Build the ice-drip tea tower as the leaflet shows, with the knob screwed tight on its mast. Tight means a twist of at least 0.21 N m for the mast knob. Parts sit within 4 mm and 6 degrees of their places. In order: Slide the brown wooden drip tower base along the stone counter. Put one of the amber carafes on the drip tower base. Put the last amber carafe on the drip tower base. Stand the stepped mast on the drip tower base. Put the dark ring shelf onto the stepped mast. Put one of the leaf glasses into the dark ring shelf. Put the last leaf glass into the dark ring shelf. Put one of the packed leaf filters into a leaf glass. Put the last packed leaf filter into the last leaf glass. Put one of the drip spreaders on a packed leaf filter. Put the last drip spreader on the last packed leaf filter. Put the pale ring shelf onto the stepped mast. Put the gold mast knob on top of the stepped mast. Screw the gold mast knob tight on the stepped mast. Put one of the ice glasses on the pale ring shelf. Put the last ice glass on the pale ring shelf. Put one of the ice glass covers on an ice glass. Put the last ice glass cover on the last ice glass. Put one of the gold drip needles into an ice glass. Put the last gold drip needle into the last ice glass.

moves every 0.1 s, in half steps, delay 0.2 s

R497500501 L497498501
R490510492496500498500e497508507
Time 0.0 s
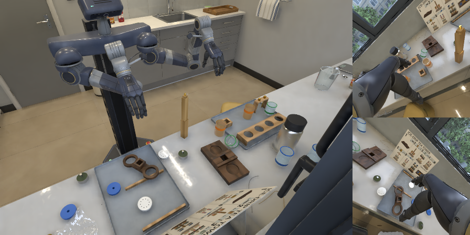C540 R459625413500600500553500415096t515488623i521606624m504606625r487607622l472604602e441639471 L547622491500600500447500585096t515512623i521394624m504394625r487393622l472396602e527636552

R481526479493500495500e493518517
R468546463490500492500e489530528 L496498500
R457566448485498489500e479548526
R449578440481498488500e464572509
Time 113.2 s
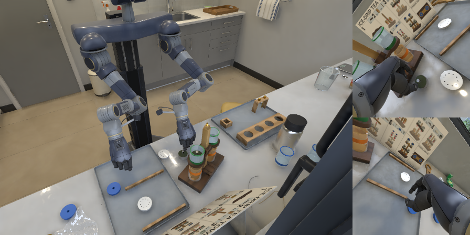C540 R448672374500600500541500409008t515530624i516563626m507543574r490540566l478539560e445659462 L507681408500600500470500595016t515475625i515431625m506456574r490460566l479461560e540645500

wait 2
L499518502
L500538500t500494500i500503501
L502544501t500493500
L501538503t500493500i500505500
L498524504t500494500i501507500
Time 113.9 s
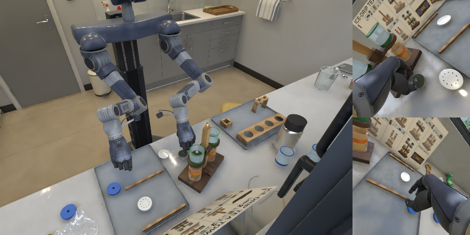C540 R448672374500600500541500409008t515530624i516563626m507543574r490540566l478539560e445659462 L507688408500600500470500595011t515471625i515433626m506456574r490460566l479461560e538648501

L499508502t500495500i501507500
Lt500495500i501507500
Lt499495500i500507500
Lt500497499i500505499
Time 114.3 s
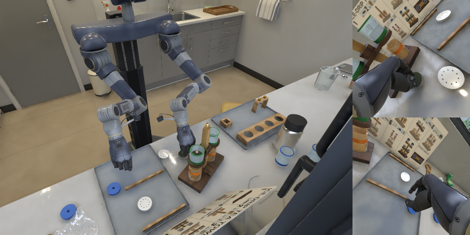C540 R448672374500600500541500409008t515530624i516563626m507543574r490540566l478539560e445659462 L507691408500600500470500595002t515465625i516440626m506456574r490460566l479461560e538649502

Lt501493497i501508497m500500498r500500498l500500498
Lt501489496i502510496m500500497r500500497
Lm500500497r500500497l501500497
L499496502t501488496i502511496m500500497r500500497
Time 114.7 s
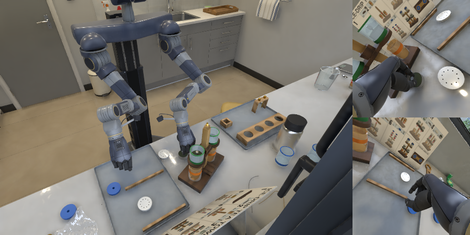C540 R448672373500600500541500409008t515530624i516563626m507543574r490540566l478539560e445659462 L507691408500600500470500595000t515464625i516442626m506456572r490460564l479461558e538649502

R497500501 L499484502t501488497m500500497r500500497l501499497
L501464503t501489497m500500497r500500497
L510434508e521472491
L522404515500498500500m500500497r500500497l500500498e530462491
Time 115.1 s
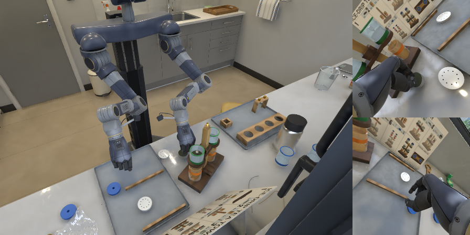C540 R448672373500600500541500409008t515530624i516563626m507543574r490540566l478539560e445659462 L507688408500600500470500595000t515464625i516442626m506456568r490460561l479460555e538648502

R499498502 L528382520500496500500e532454490
L529370523500496500500m500500497r500499498l500500498e530446484
L531364524502496501500e529438482
L532366522502496501500m500499498r499499499l500499499e527436481
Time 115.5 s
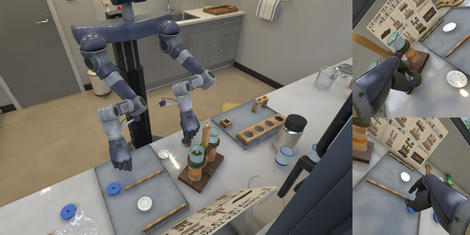C540 R448672373500600500541500409008t515530624i516563626m507543574r490540566l478539560e445659461 L513664412500600499467500595000t515464625i516442626m506456565r491460558l479460553e545639500

L543372511503496499500e525430480
L557386498503496499500e522430483
L578434467502496501500t502489497m500500499r500499499l500499499
L589484442500494500500
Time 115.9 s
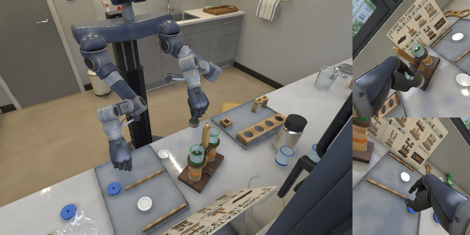C540 R448672373500600500541500409008t515530624i516563626m507543574r490540566l478539560e445659461 L523636414500600501465499594000t515464625i516442626m506455563r490459557l479459552e551624496

L573514444
L547524459r500498499
L522516479
L504506495498498499500
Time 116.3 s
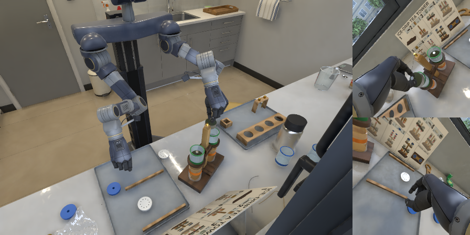C540 R448672373500600500541500409008t515530624i516563626m507543574r490540566l478539560e445659461 L539637403500600501462499593000t515464625i516442626m506455563r490458556l478458551e550621493

hold
L499500502
hold
hold
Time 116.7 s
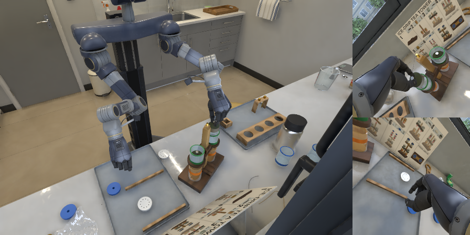C540 R448672373500600500542500409008t515530624i516563626m507543574r490540566l478539560e445659462 L539637402500600501462499592000t515464625i516442626m506455563r490457556l478458551e550621493

hold
hold
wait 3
L497510503503500499500
L497520503
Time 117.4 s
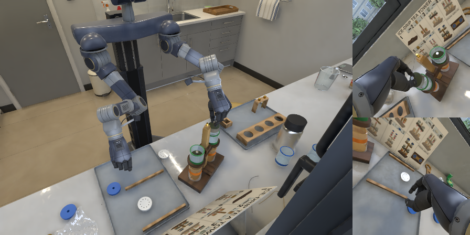C540 R448672373500600500541500409008t515530624i516563626m507543574r490540566l478539560e445659461 L539637402500600501461499592000t515464625i516442626m506455563r490457556l478458551e550621493

L497524503
L498524504e501508507
L499530502
L499536502
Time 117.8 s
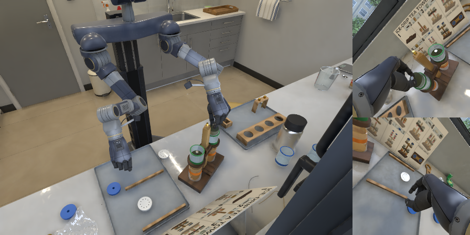C540 R448672373500600500541500409008t515530624i516563626m507543574r490540566l478539560e445659462 L539643402500600502461498592000t515464625i516442626m506455563r490457556l478458551e550623494

L498540504
L499538502
L499530502
L499520502
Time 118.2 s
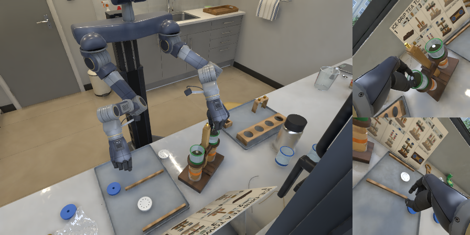C540 R448672373500600500541500409008t515530624i516563626m507543574r490540566l478539560e445659462 L539651402500600502461498592000t515464625i516442626m506455563r490457556l478458551e549628496

L499510502
hold
hold
L497502501
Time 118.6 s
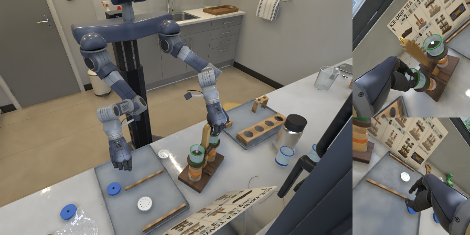C540 R448672374500600500542500409008t515530624i516563626m507543574r490540566l478539560e445659462 L540654402500600502461499592000t515464625i516442626m506455563r490457556l478458551e549630497

hold
Rt499496501i500506501m499500504
Rt499483503i499520502m499505522
Rt500469502i502531501m498527543
Rt500465498i506531498m497551544
Rt501475496i506522496m500549525
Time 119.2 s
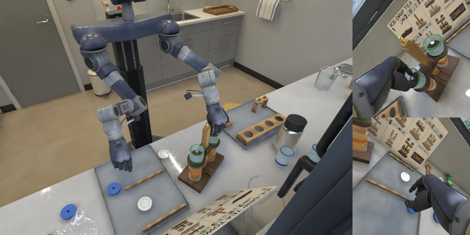C540 R448672373500600500541500409027t514519627i515578628m506545590r490540566l478539560e445659462 L540654402500600502461499592000t515464625i516442626m506455563r490457556l478458551e549630497

Ri506511497m503536506
Rm503517500
hold
R501500498t500504501i501495501m500495500 Lt502491498i501508498
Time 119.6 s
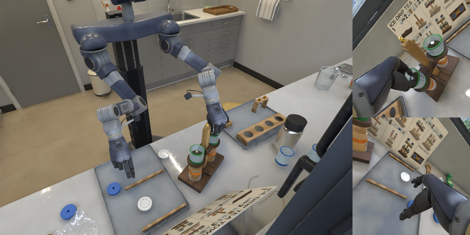C540 R448672373500600500542500409096t515489623i523605625m506602626r490540566l478539560e445659462 L540654402500600502461499592000t515464625i516442626m506455563r490457556l478458551e549630497

R509508482500498500500t500511501i500489501m500489500 Lt500497499i500503499
R522516462500494500500t500508501i500491500m500490500 Lt500501500i500499500
R539528438500490500500t500505500m500496500e514474460 Lt500502500i500498500
R553534420498488499500t499503500m500498500e515466448 Lt500504500i500496500
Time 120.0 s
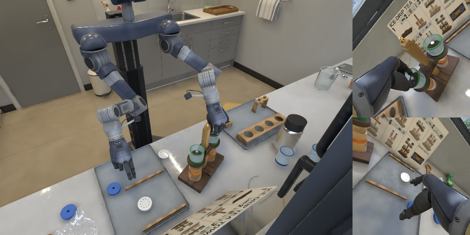C540 R449674371500600500543500410085t516496625i524595627m506597626r490540566l478539560e445657459 L539654402500600502461499592001t515464625i516442626m506455563r490457556l478458551e549630497

R555536414498488499500t500505501i500501500m500498500l501500499e507464440 Lt500505500i499495500
R551534419498490499500t500501500m500499500l501500500e499462439 L497500501t500507500i499493500m500501505r500502504l500501504
R541528437498492499500t500503500i500498500m500499500l500500499e497468449 Lt500508500m500501504l500501503
R528518458498494499500t500507500i500495500m500497499r500500497l500500498e496476464 L497494501t500509500i499491500m500501507r500502506l501502505
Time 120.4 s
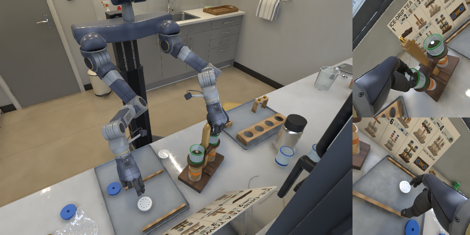C540 R460681353499600501550501414078t515501625i524594626m506593626r490540566l479539559e447649446 L540654402500600502461499592001t515464624i516442625m506455563r490457556l478458551e549630497

R513508479t500508500i500495500m500496499 L498466504i498490501m500500504l500500503
Rt500497500i500502500m500501500r500500501l500500501 L499438508t499510501i498490501m500499504r500500504l500500503e509462489
R499498502r500500502 L507444535500498500500t499503501i499497500m500500504r500500504l500501504
Rr500500502 L519470570500494500500t500493499i501507498m500501502r500500502l501501502
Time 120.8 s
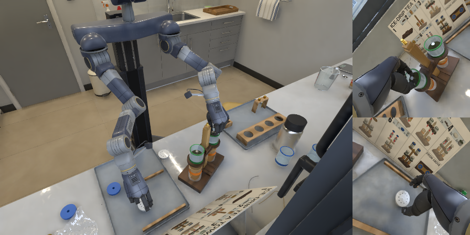C540 R465685345499600501554501416067t515507625i524589626m506590625r490540564l479539558e446646441 L540649402500600502461498592010t515471624i515434625m507456570r490459562l478460556e550626496

R498498504498500499500 L527506591500492500500t500496500i500503500m500501502r500501502l501500502
L527536596498490499500t500497500i500501500
R499498502 L525566586500490500500t501495499i501504499m500500499r500500498l500500498e503562586
L520584571500492500500t500501500i500501500m499499501r500499500l500501500e490564582
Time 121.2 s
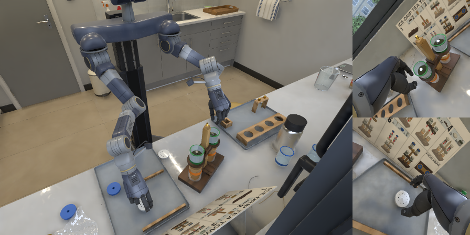C540 R465685345500600500554500416077t515501625i524593626m506593625r490540566l478539559e446646442 L544646417501600501457499590007t515469624i515437625m507457573r490460566l479461559e554633510

L515588558500492500500t500497499i500503499m500500499r500500499l500500499e478564573
L511584548500492500500t500502501i500497501m500500501r500500501l500500501e473556565
L507566535t500497500i500502500m500500499r500500499l500499500
L505544524500498500500t501493498i501506498m500500497r500500497l501500497
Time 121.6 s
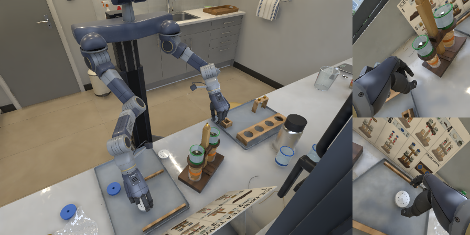C540 R466685345500600500554500416077t515501625i524593626m506593625r490540566l478539559e447646442 L549664432500600500451500587003t515466623i516439624m506457573r490460565l479461559e550646527

L502522512500498500500t500503501i500499501m500500501r500500501l500500501
hold
Lt499506501l500500502
Li499499500
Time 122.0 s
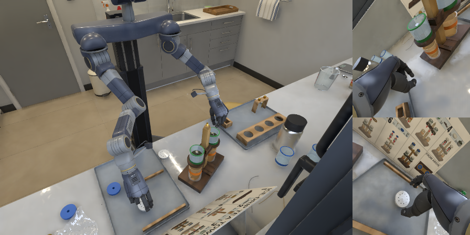C540 R466685345500600500553500416077t515501625i524593626m506593625r490540566l478539559e446646442 L550672436500600500449500586002t516465624i516439625m507457573r490460565l479461559e548650531

R499502502
R497516501
R497532501
R497538501
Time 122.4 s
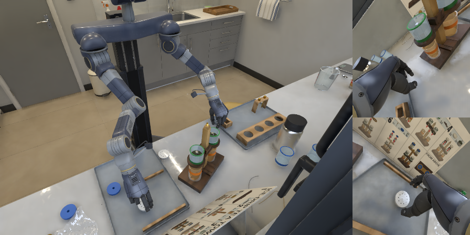C540 R466686345500600500554500416077t515501625i524593626m506593625r490540566l478539559e446647442 L550672436500600500449500586007t515469624i515437625m507457574r490460566l479461560e548650531

R499538502t500502500i500497500m500496500
R499536502t500510500i500489500m500488500
R499532502i500489500m500488500
R497518501t500509500i500489500m500488500
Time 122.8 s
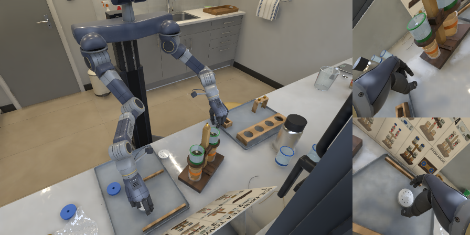C540 R466694345500600500554500416074t515502625i524591626m506590625r490540566l478539559e444649442 L550672436500600500449500586007t515469624i515437625m507457574r490460566l479461560e548650531

Rt500508500i500495500m500495500
Rt500497500i500495500m500501500
Rt500501499i500499499m500498499
Rt500509499i500496499m500494499r500500498l500500498
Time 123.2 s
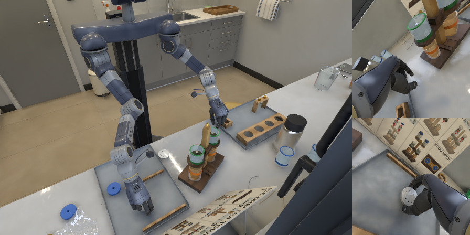C540 R466697345500600500554500416055t515510625i524580626m506580626r490540566l478539559e444650442 L550672436500600500449500586007t515469624i515437625m507457574r490460566l479461560e548650531

Rt501518498i499494499m500491498r500500497l501500497
Ri499493500r500500497
Rt501518498i499490499m500490498r500500497l501501497
R499496502m500489498r500500497
